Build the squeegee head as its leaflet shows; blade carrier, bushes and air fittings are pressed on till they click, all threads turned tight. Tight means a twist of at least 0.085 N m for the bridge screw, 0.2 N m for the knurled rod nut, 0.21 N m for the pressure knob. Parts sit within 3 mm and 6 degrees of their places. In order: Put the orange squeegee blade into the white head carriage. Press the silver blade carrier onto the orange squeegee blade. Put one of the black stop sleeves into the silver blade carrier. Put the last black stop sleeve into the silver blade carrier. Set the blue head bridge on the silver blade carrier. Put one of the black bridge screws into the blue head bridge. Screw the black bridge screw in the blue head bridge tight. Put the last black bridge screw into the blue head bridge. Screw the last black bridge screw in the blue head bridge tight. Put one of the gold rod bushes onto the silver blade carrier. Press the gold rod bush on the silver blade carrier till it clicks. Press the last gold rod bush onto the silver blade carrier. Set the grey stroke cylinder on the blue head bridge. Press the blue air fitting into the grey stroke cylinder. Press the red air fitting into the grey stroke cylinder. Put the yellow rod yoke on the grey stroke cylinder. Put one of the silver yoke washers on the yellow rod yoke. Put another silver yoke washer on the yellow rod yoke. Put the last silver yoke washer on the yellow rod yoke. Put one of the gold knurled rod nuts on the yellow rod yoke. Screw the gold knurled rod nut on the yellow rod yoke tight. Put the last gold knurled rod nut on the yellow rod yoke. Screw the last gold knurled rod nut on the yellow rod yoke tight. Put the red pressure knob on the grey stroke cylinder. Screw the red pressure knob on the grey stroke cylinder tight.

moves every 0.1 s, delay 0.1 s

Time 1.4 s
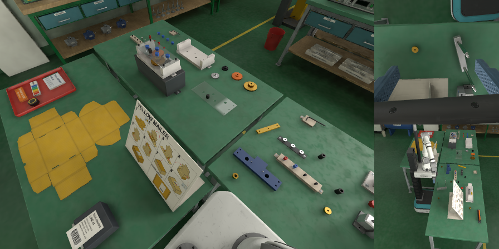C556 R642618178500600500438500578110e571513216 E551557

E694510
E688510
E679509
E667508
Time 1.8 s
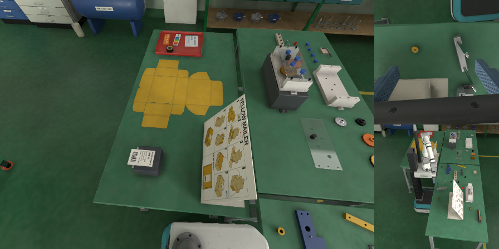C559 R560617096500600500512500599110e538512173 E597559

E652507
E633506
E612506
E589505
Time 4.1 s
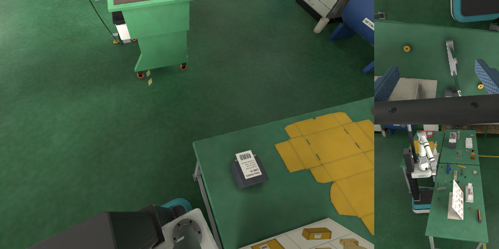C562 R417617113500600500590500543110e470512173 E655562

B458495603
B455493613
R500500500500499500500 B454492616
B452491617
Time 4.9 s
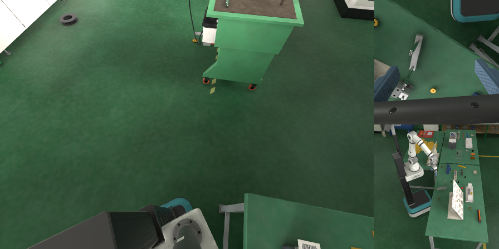C562 R417617112500600500590500544110e470511173 E655562

B452488605
B450484595
B451484589
R495500502 B458490579
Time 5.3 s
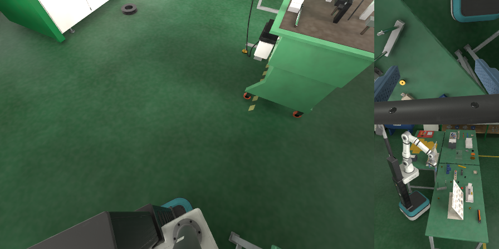C562 R417617112500600500590500544110e469511174 E655562

B459486569
B460482557
R489502503 B465486555
B470487553
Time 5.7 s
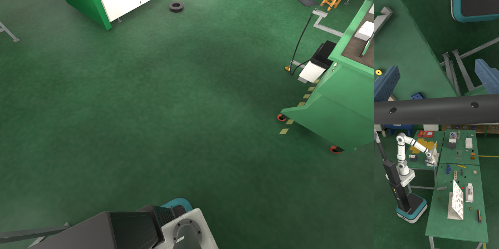C562 R417617112500600500590500544110e472512173 E655562

R507499498500501501500 B473483543
B478482538
B484485530
B488483519
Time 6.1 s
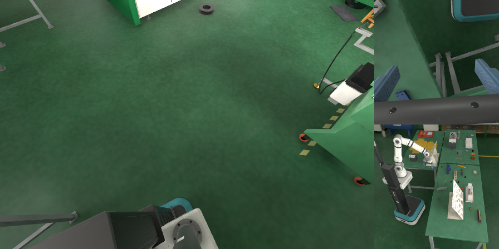C562 R417617112501600499590500543110e473512172 E655562

R500500500 B493481507
B499482501
B501482498
B499482494
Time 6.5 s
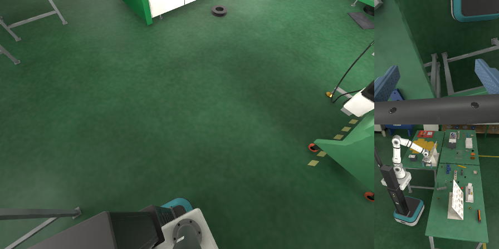C562 R417617113500600499590500543110e471511173 E655562

B493482488
B488482479
B483483467
R499499501 B478484454
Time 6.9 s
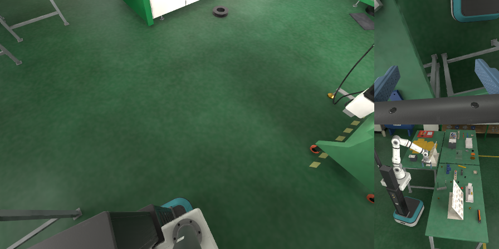C562 R416617113500600500590500543110e470512173 E655562

B472485440
B468486429
B464487421
R500501500 B460489413
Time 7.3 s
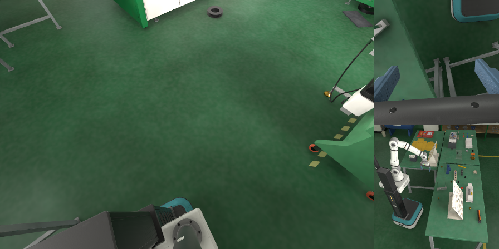C562 R416616113500600500590500543110e470512173 E655562

B456492406
B453493400
B451495394
R499500500 B448498390
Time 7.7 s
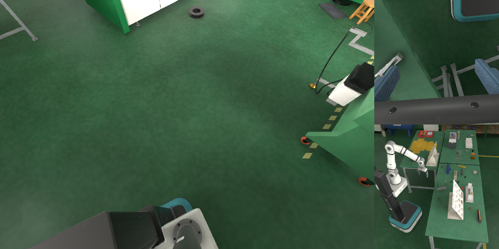C562 R416617113500600499590500543110e470511173 E655562

R500499502500501500500 B446501385
B444502384
B443505385
B441508391
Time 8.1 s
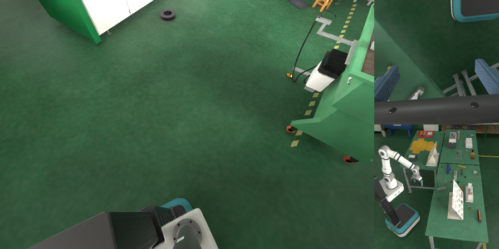C562 R416617113500600500591500542110e470512173 E655562

B442509393
B444510396
B442514405
B440516420
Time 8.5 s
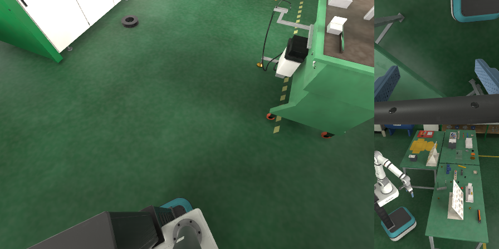C561 R416617113500600500591500542110e471512174 E655562

R503496507 B445511435
B449510441
R499503494 B450514458
R505497506 B454514461
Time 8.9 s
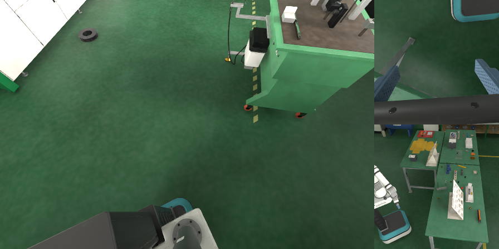C561 R416618114501600500591499542110e471512175 E655562

B460512463
R498503493501499500500 B464514469
B468516475
R503497504 B473515478
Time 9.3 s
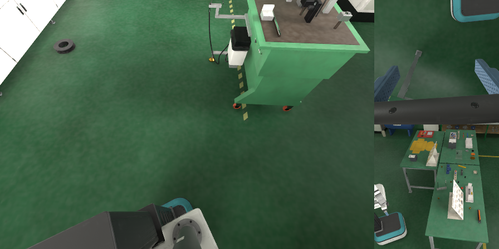C561 R417618113500600500591499542110e471512175 E655562

B478515482
B482516490
B488516496
R501499501 B495516502
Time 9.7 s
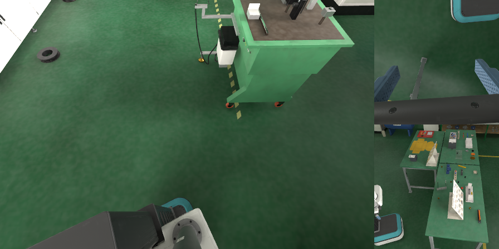C562 R417617113500600500590500543110e471512174 E655562

hold
hold
hold
hold
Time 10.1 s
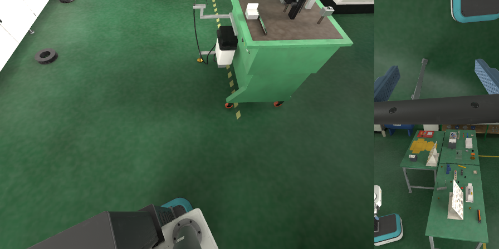C562 R416617113500600500590500543110e470511173 E655562

hold
hold
hold
R500500500
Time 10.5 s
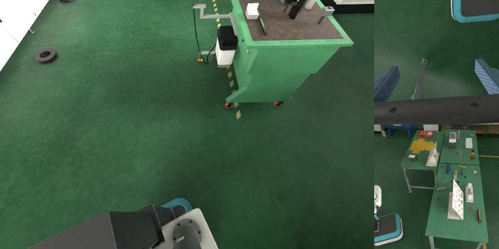C562 R416617113500600500590500543110e470511173 E655562

hold
hold
B500500500
E493500
E478499
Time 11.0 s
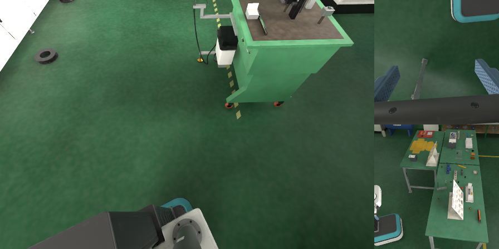C562 R416617113500600500590500543110e470512173 E655562

E455497
E430496
E404495
E381494
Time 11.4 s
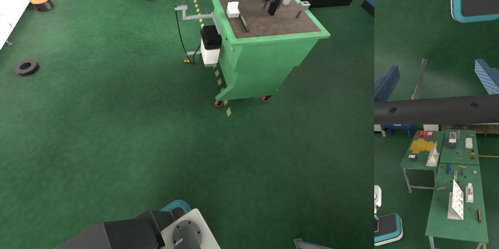C561 R434617102500600500584500555110e479512169 E647562

E360492
E342491
E327490
E316490
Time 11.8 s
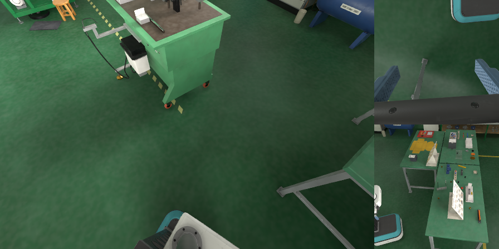C559 R510617085500600500545500589110e515512166 E617560

E309490
E306490
E308490
E314490
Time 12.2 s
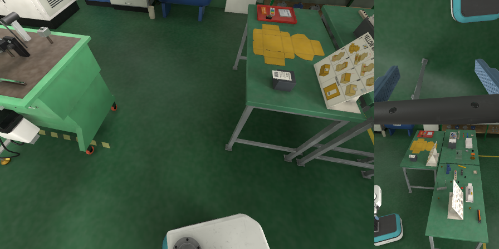C557 R612618131500600500470500595110e560513193 E573558

E324490
E338491
E355492
E375493
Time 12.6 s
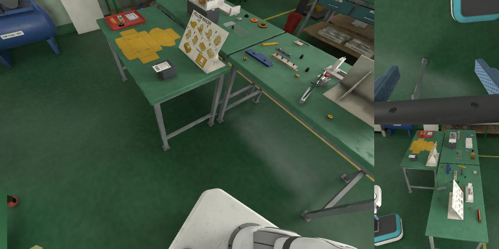C555 R653619232500600500413500550110e572513242 E530555

E398495
E424496
E451497
hold
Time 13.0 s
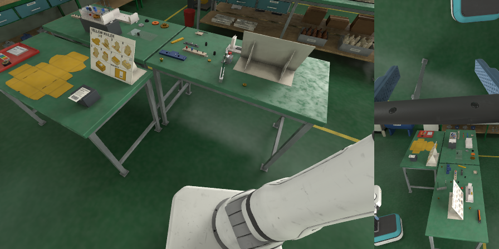C553 R637619299500600500400500505110e561514272 E503554

hold
hold
hold
hold
